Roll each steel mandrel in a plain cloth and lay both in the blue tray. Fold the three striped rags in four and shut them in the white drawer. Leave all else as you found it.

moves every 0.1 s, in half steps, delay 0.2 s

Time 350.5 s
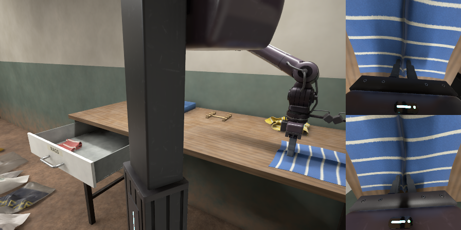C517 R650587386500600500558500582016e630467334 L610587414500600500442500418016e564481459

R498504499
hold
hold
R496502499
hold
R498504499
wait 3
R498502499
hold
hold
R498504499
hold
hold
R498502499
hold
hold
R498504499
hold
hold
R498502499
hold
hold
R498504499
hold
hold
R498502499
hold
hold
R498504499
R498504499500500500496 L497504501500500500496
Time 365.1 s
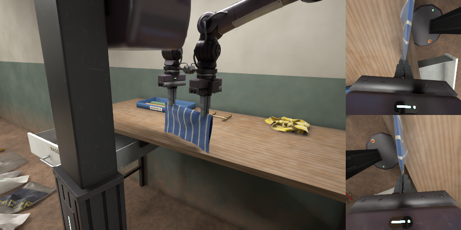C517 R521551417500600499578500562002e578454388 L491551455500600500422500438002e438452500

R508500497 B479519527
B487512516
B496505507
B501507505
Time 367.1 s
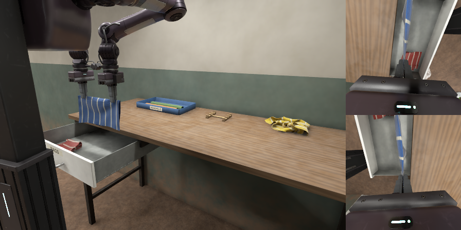C517 R433551469501600499548500588002e502454463 L391551492500600500452500412002e330452516

L499498497
hold
hold
hold
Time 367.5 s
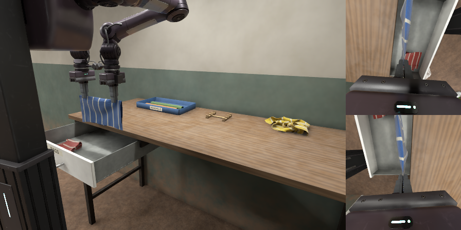C517 R436551468500600500548500588002e502454464 L393551491500600500452500412002e330452515

hold
hold
hold
hold
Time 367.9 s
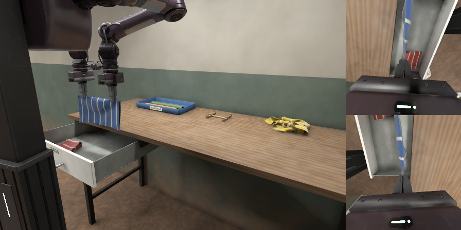C517 R434551469500600499548500588002e502454464 L392551492500600500452500412002e329452515

hold
R496502500497502501500 L499504504497502501500
R495508502497504503500 L498508510497504503500
R493516506494506504500 L498514516494508504500
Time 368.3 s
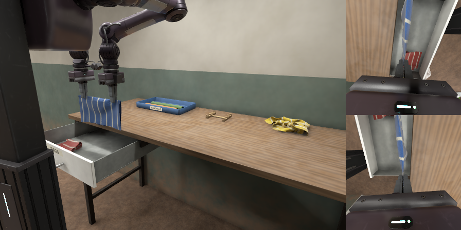C517 R435551469500600499548501588002e502454464 L392551492500600500452500412002e330452515

R490522509491510507500 L500522522491510505500
R490528509491510507500 L499528523489508506500
R494530509491508507500 L501530520489506506500
R498532506491504507500 L503530514491504505500
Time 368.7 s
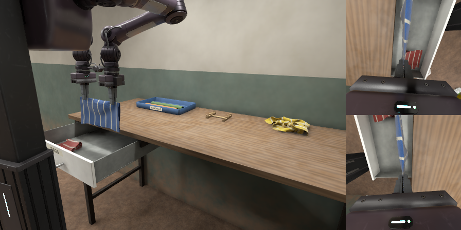C517 R433555471496600494553508584002e502458463 L392555496496600494447493415002e331454516

R502532505493502506500 L505532509493502506500
R505528509494500504500 L507528509494502504500
R511522515497500503500 L509522514497500503500
R513516520 L512516518
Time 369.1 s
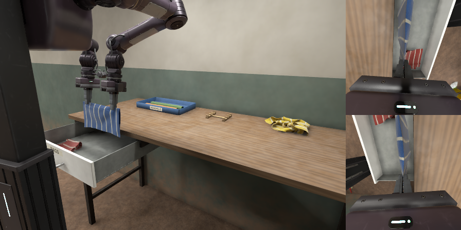C517 R433562473491599487555515582002e502462462 L392562500491599487445485418002e336457516

R516510524 L516510524
R519504527500500500500 L519504527
R521502528 L521502528500500500500
R522502530e499488504 L521502530
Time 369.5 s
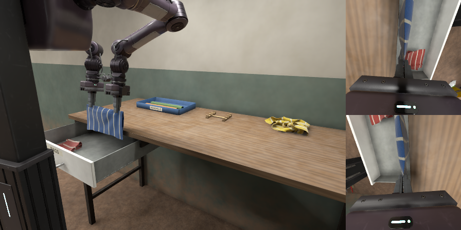C517 R435566477490599486555517582002e502463462 L395566504490599486446483418002e339459517

R522502530500500500500 L521502530
R522502530 L522502530e530496501
R522502532 L522502532
R522502532 L522500532
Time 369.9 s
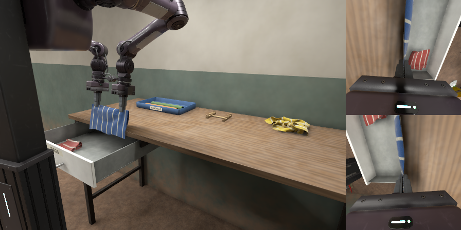C517 R441567485490599486555517582002e503461462 L401567512490599486446483418002e346459517

R522502530 L522502530
R519506527 L521506530500500500500
R519512527497500501500 L518512526
R518518526 L516518526499500502500
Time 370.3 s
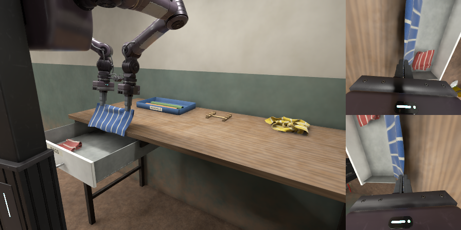C517 R446568492490599486555517582002e502461463 L406568519490598486446483418002e352460517

R516522524497500501500 L516522524497500503500
R515524521 L516524524
R515526521499500502500 L515524523497500501500
R515524521497500503500 L513524520
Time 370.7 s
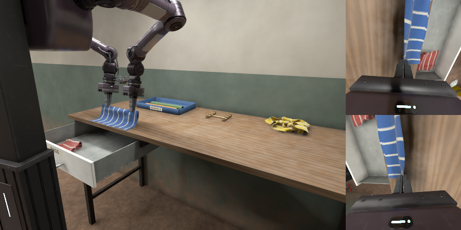C517 R450572498489598484554520582002e499463464 L410572525489598484446480418002e360463515

R515524523 L515524521497500501500
R515524523497500501500 L515524523
R515524521497500501500 L515522523499500502500
R513522520 L513520520499500502500
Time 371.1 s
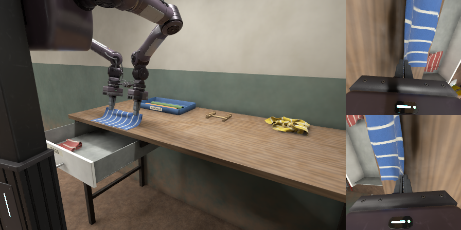C517 R453578504487597482554522581002e495467466 L413578531488597481446478419002e369468512

R512518518500500500500 L510518517499500502500
R512512513 L507514514
R509510510500500500500 L507508509
R504506506 L504502506
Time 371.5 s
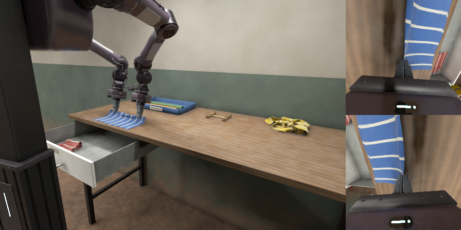C517 R457583509487597480554524581002e492470468 L416583536486597480447476419002e380474506

R503504503 L502500501
R501500503500500500500 L497500497
R498498499
hold
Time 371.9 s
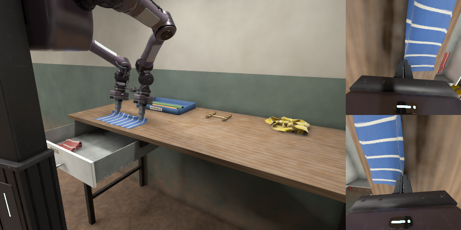C517 R458584510487597480554524581002e490471469 L418584538487597480446476419002e385477502

hold
hold
hold
L492494493
L490494492
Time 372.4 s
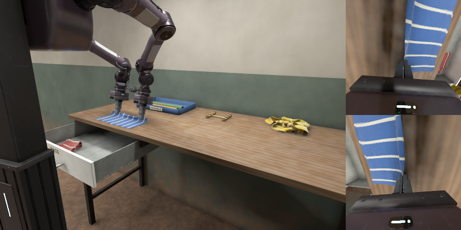C517 R458584510486597480554524581002e490471469 L418584538486597480446476419002e385477502

hold
hold
hold
R499498497500500500510 L496496494500502500510
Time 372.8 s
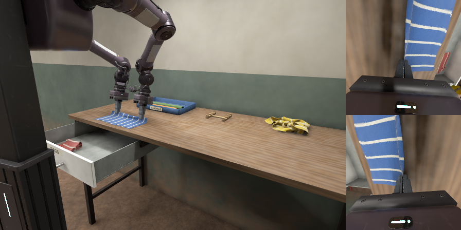C517 R458584511486597480554524581002e490471469 L417584537487597480446476419002e383476503

hold
hold
R499498497500500500512 L493496495498500499512
R498498499
R498496499500500500503 L495496496
